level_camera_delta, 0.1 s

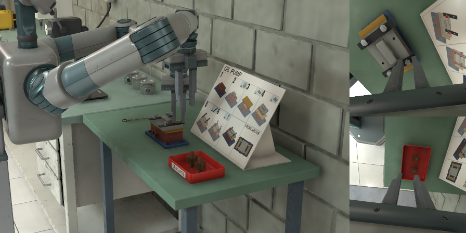R 34 513 1696, 0 100 0, 91 0 41, 30. L 12 664 1985, -1 100 0, 100 1 3, 21. Camera 756, 0 31 95, 100 0 0

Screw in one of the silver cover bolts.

R500500500500500500500 L500500500500496499479
